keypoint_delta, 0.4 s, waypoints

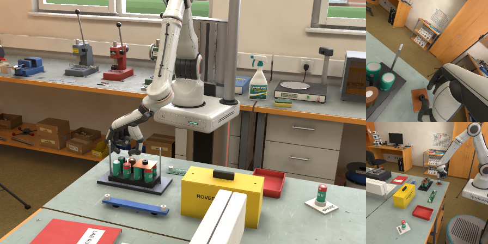R -212 652 1460, -2 100 1, -96 -2 27, 17, tips 24 40 154, 24 94 157, 9 62 105, -14 57 94, -30 55 84. Base. Camera 686, 1 33 94, 100 -2 0

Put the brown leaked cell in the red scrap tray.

R500478501504501498495501501t500500500i500500500m500500500r500500500l500500500 B500500500
